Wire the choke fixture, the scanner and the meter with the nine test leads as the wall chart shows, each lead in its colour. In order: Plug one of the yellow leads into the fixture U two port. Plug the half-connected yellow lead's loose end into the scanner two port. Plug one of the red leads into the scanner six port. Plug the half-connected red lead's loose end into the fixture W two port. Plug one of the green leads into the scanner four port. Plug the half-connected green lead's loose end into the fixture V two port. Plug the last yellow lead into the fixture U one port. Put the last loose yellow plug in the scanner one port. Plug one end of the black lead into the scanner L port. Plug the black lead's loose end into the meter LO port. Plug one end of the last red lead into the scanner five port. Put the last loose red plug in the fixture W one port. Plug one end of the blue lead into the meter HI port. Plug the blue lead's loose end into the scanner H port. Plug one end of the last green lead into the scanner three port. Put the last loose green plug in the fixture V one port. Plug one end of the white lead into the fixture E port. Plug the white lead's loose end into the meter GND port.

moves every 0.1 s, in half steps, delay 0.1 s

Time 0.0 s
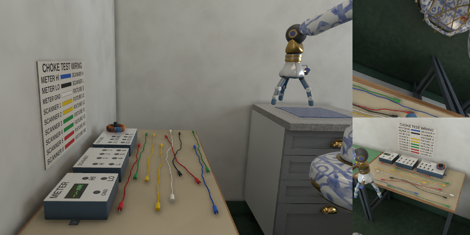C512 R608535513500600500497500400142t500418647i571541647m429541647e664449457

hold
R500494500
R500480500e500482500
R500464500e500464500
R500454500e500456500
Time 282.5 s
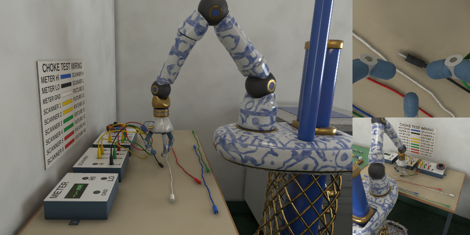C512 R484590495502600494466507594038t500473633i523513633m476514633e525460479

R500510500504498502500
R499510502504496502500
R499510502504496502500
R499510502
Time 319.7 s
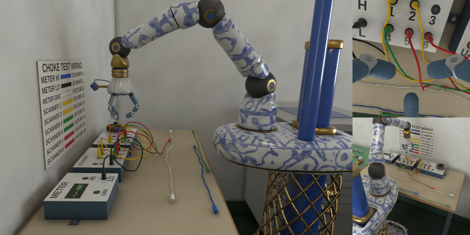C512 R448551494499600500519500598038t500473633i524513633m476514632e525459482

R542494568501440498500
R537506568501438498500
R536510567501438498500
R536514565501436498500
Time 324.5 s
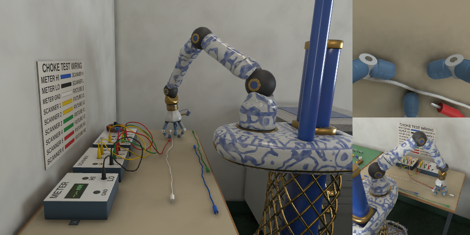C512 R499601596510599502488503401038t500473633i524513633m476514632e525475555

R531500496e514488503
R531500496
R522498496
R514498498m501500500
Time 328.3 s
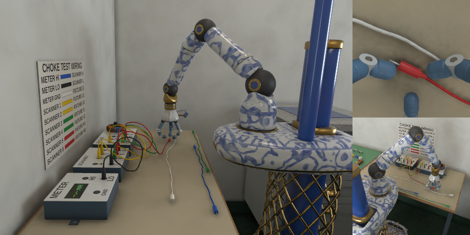C512 R491598579500600498488498401038t500473633i524513633m477514632e527469550

R500510500
R500510500
R502510501
R500510500
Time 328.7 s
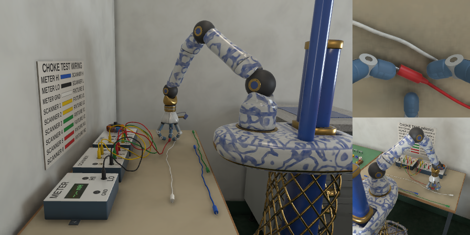C512 R491601579500600499488499401038t500473633i524513633m477514632e526470551

R500512500
R501512498
R501498498
Rt500499503
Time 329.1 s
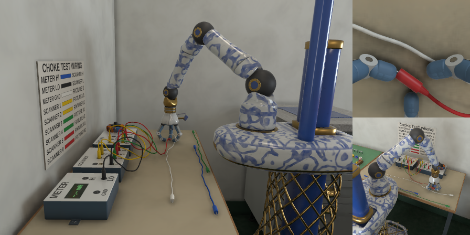C512 R491602580500600499488499401037t500474630i524513633m477514632e526471551

hold
Rt500499502
R498500499
hold
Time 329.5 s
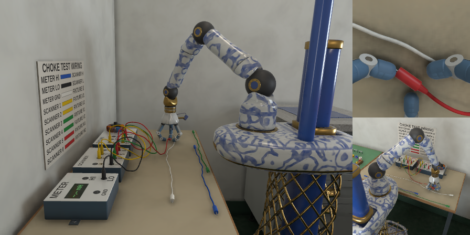C512 R491601580500600499488499401038t500473633i524513633m477514632e526471551

R498502499502502501500t500505500i495498499m504498500
R498506499504504500500i495498500
R497508496505506498500i495498500m504497500
R496508496504508497500t500500501i496497500m504497500
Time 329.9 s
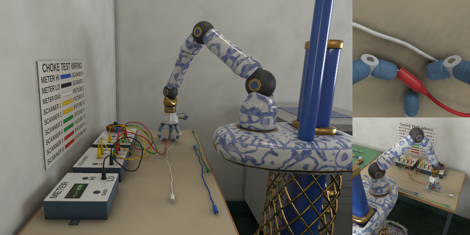C512 R490601580499600501487501401032t500475632i521512633m479512632e525470550

R497508496505508498500t500498501i496497500m504497500
R498508495507508499500i496497500m504498500
R497508496505506498500i495497500m504498500
Ri495498500m504498500
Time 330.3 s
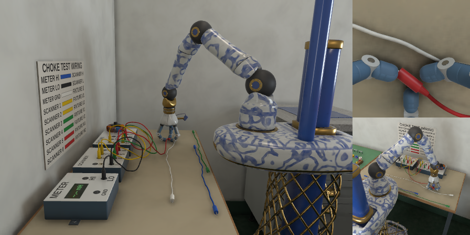C512 R490602580501600506480506402025t500475631i516509633m484509632e522471545

R501506498i495497500m504498500
Ri498499500m504498500
Ri500500499m504498500
Rt500501501i498499498m501500499
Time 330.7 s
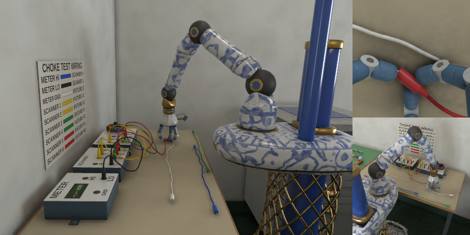C512 R490602580502600507480507402020t500475631i512507634m488507633e521471545

R499500497m500500499
R499490497
R501482498i498499499
R502476501
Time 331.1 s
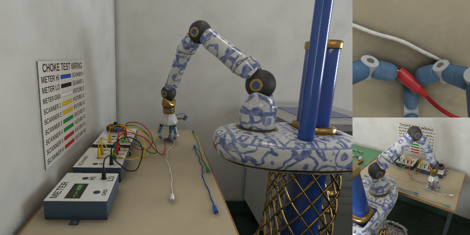C512 R490601579502600507480507402019t500475632i512507633m487507633e522469544

R500480500
hold
hold
hold
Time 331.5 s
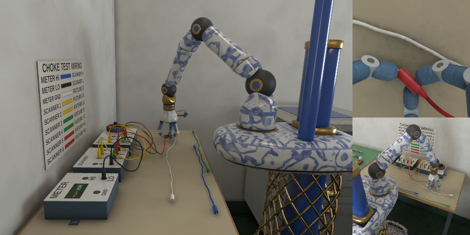C512 R490598579502600506480507402019t500475632i512507633m487507633e523468544

R500496500t500505498i493496496m507497496
R500492500t500512494i485491489m515492489
R500490500t500518489i478487480m522488480
R500490500t500517489i477488479m522488479
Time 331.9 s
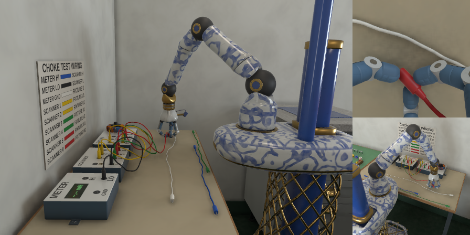C512 R490597580502600506480507402010t500479631i508504630m491504630e524467543

R500490500t500518488i478489481m521489482
R500490500i481490485m519489483
R500492500
R500492500t500517489i480488481
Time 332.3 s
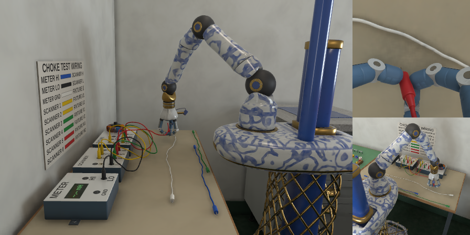C512 R490594580502600506480507402005t500482630i506503630m494504630e525466543

R500494500i480488480m519488481
Ri480488479
Rm519488480
hold
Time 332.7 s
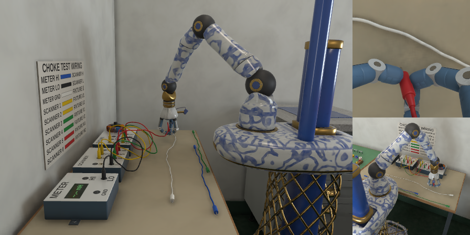C512 R490594580502600506480507402005t500482631i505503630m494504630e525465543

hold
R500490500t500515489i481489481m518489482
R500476500t500513492i484490485m515490486
R500456500t500511493i485492487m514491488
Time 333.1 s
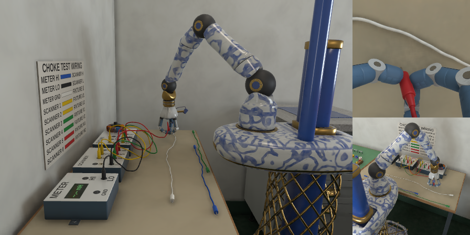C512 R490591580502600506480507402005t500482631i505503630m494504630e526464542

R500438500t500510493i487492488m512492489
R500418500497502501500t500509494i488493489m511493490
R496406498495502502500i489493490m511493491
R486404493493502501500t500508495i489494491m510494492
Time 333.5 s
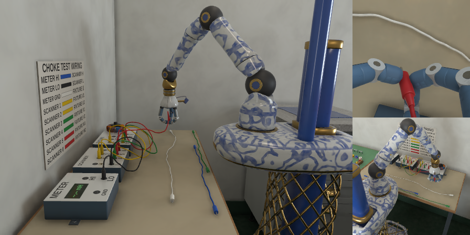C512 R489574579500600505479505402006t500481631i506503630m494504630e534455537

R471408486492504503500
R450422475490504502500m509494492
R433440464490504502500i490494492m509494493
R421466458489504504500
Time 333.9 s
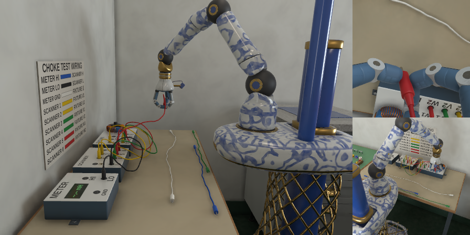C512 R479557574498600499476498403006t500481631i505503630m494504630e537451533

R413484454487504503500
R410494452487504503500t500508495i490495492
R409500450489504504500
R411502451488504505500e451538495
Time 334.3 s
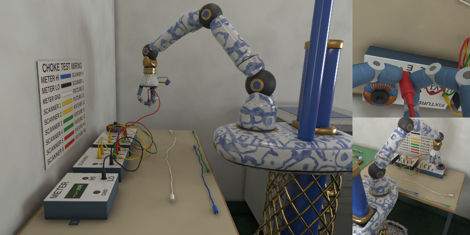C512 R459554563497599490474489404006t500481631i506503630m494504630e528458534

R412502453488504505500
R410504452490504506500
R412512451491504504500
R418530454491504504500
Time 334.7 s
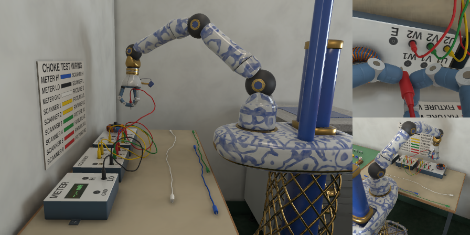C512 R440555552494598482471481406006t500481631i506503630m494504630e516469533

R424550460491502504500
R446572470491502504500
R466586483494502504500t500509496i489494492m510494493
R484582492496502503500
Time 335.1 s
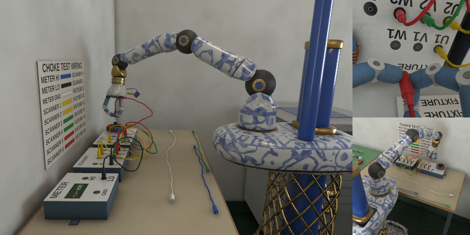C512 R428570545492597476470475408006t500481631i506503630m494504630e506485534

R495570497498502504500
R502548501
R502528501
R500512500
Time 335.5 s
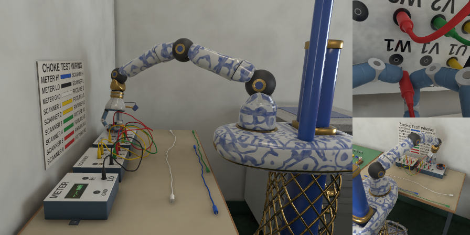C512 R427581545491596475469474409006t500481632i505503631m494504630e504490535

hold
R501500503
hold
hold
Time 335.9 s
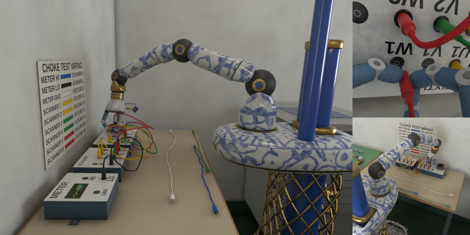C512 R427582545491596475469474408006t500481632i505503631m494504630e504490535

hold
R500500500
R499504502501500498500
R498506504
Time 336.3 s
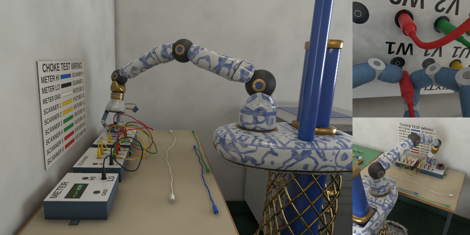C512 R427582545491597476469474408006t500481632i505503631m494504630e504491535

R498506504499498497500
R501508503
R499508502
R500508500
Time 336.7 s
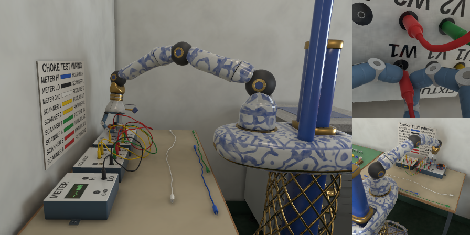C512 R427584546493597475470474408006t500481632i505503631m494504630e503494536

R500508500
R500508500
R502508501
R502510501
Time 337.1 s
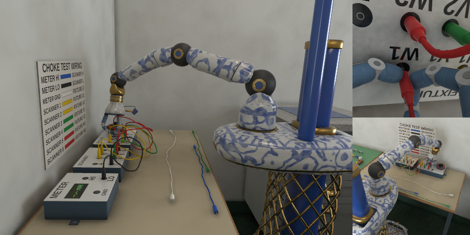C512 R427586546492597475470474408006t500481632i505503631m494504630e503494536

R500512500
R500512500
R501510498
R501510498
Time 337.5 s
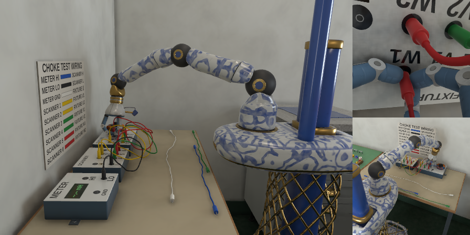C512 R427587546492597475470474408005t500482631i505503631m494505630e503495536

R500510500
R500500500
hold
hold
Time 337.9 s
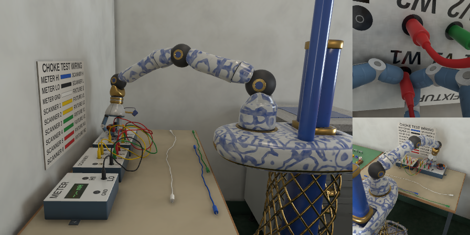C512 R427587546492597475470474408005t500482631i505503631m494505631e503495536

hold
hold
hold
hold
Rt500505498i496497496m504497496
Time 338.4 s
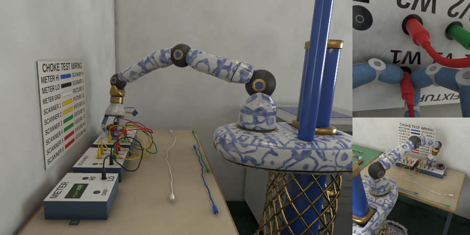C512 R427587546492597475470474408005t500482631i505503631m494505631e503495536

Rt500501500i506503500m494502500
Rt500498502i512507502m489505502
R501500498i513507501m488506502
Rt500497502m490505502
Ri504502501m496502501
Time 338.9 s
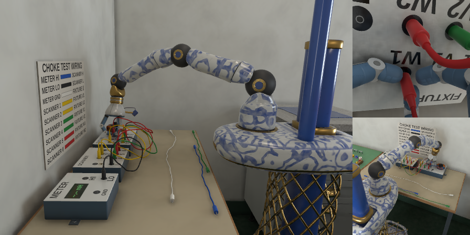C512 R427587546492597475470474408022t500480633i516509632m484509632e503495536

Rt500499500
hold
Ri499500500
R499498502503500499500t500501500m501500500
R499496506511500496500
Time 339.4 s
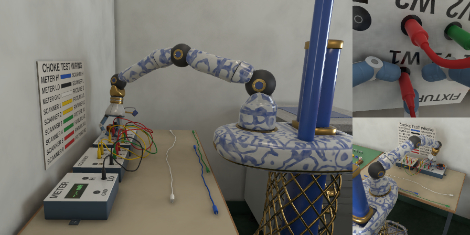C512 R427587546493597476470475408026t500479633i518511633m482511633e503495536

R501490507518500496500
R501482507523500494500
R501476503524502492500
R500476500523502494500
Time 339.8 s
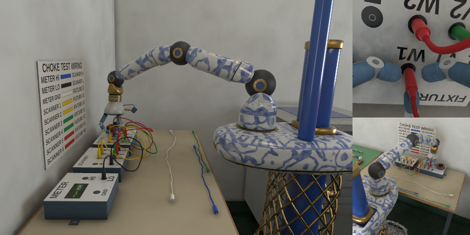C512 R427584547497600491468491406025t500480633i518511633m482511633e501492529

R500480500518500496500t500504500i496497500m503498500
R500488500511500496500t500505500m504497500
Ri495497500m504497500
Rt500504500i495497500m505497500
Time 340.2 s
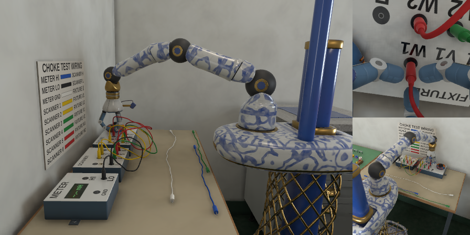C512 R427581547500600500468500405017t500484633i514508633m486508633e501491525

Rt500504500i495497500m505497500
Rt500504500i495497500m505497500
Rt500505500i495497500m505497500
Rt500505499i495497499m505497499
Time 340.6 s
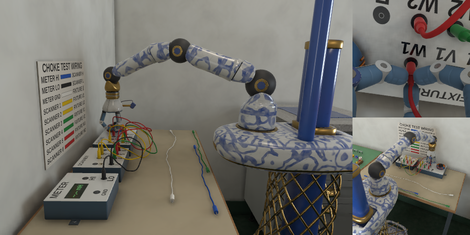C512 R427581547500600500468500405007t500488633i509505634m490506633e501491525

Rt500504497i495497496m505497496
Rt500505496i493496495m507496495
R500506500
R500508500i492496495m508496495
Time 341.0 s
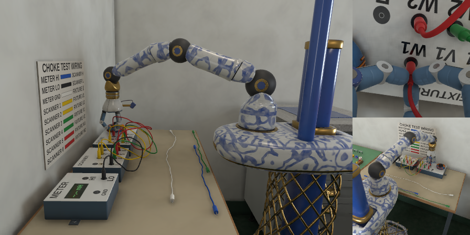C512 R427581547500600500468500405006t500488633i509505634m490505634e501491525

R500512500t500506496i491495494m509495494
R500514500
R502518501t500508495i490494493m510494493
R502520501
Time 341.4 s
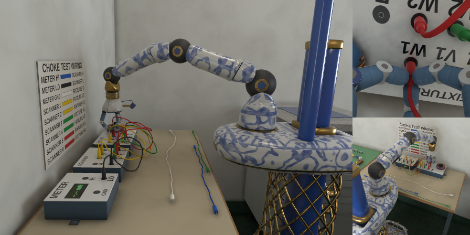C512 R427582547499600500468500405006t500488633i509505633m490505633e501491525

R502524501t500509495i489494492m511494492
R500520500t500509494i488493491m512493491
R500522500
Rt500510494i486492491m513492491
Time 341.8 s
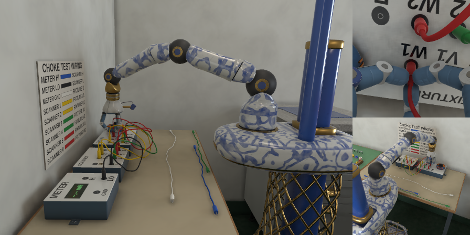C512 R427583548499600500468500405006t500488633i509505633m490505633e500492525

Rt500511494i486492490m514492490
hold
Rt500512493i484491489m515491489
Rt500511493i485492489m515492489
R500518500t500503496i493497494m507496494
R500516500t500492499i506504498m494504498
R500514500t500485501i513508500m487508500
R500508500t500483504i515510502m485509502
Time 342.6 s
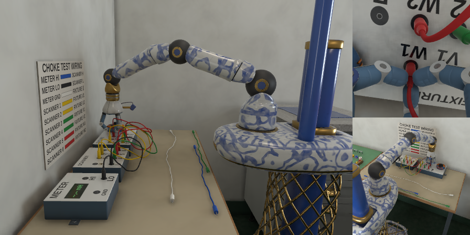C512 R427584548500600500468500405016t500482632i513508631m487508631e500492525

R500496500t500490501i511507502
R502490501t500497500i505503501m495503501
R500484500t500501499i501500500m499500500
R500472500
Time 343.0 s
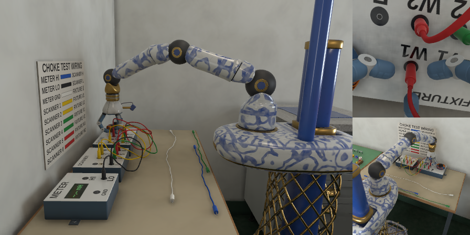C512 R427583548500600500468500405039t500472633i524514633m476514633e501491525

R502452501
R504430504
R512410513
R520398523
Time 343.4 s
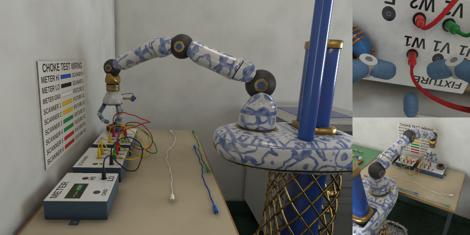C512 R428568549500600500468500405038t500473633i524513633m476513633e504484525

R531396536
R543402544
R558410545501504498500
R572426534501510498500
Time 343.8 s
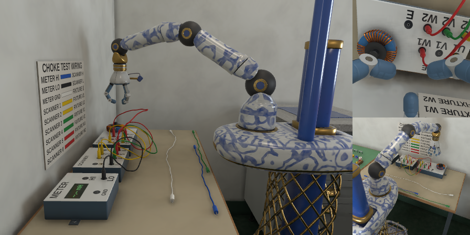C512 R437546558499600501467500405038t500473633i524513633m476513633e513470528

R587458506499520497500
R595486476498532499500
R590508454500538500500
R582518440501542498500
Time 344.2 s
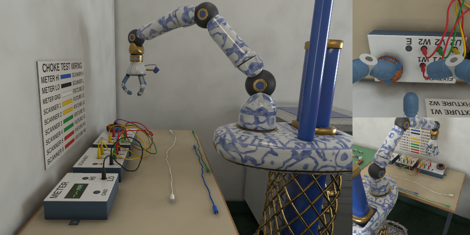C512 R456541554499600501448500415038t500473633i524513633m476513633e529453522

R572520433499546497500
R564518427498548499500
R557516421500550500500
R551512421500550500500
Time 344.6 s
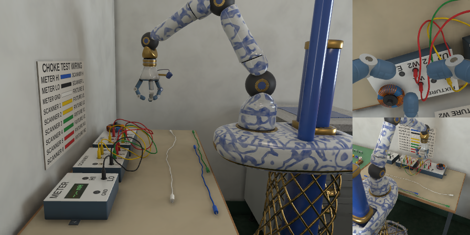C512 R471545538499600501421500439038t500473633i524513633m476513633e540445513

R549510421498552499500
R547510421498554499500
R542510421498554499500
R541510422498554499500
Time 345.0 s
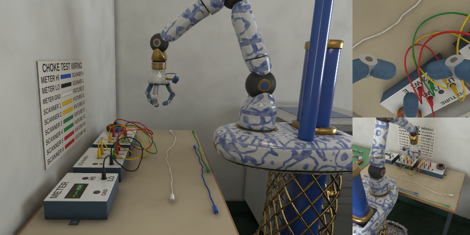C512 R481547520499600501403500476038t500473633i524513633m476513633e549440506

R541508422498556499500
R541508422500556500500
R541508422500556500500
R541508422499556502500
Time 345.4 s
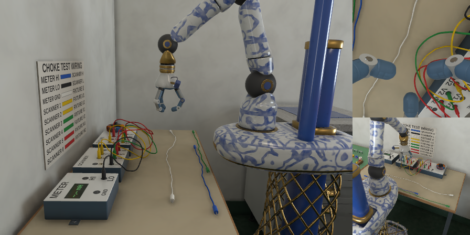C512 R490549503500600502402500519038t500473633i524513633m476513633e557438502

R540508424499554502500
R540508424497556501500
R541508422497556501500
R544508421498554499500
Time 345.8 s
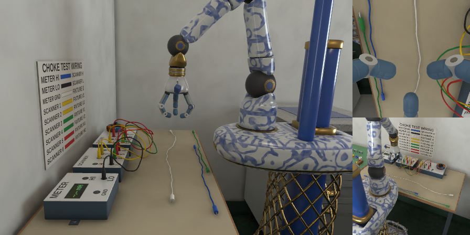C512 R499551486500600502418499558038t500473633i524513633m476513633e562437500

R542508421500554500500
R540508420499554502500
R543510419497552501500
R546510418497550501500
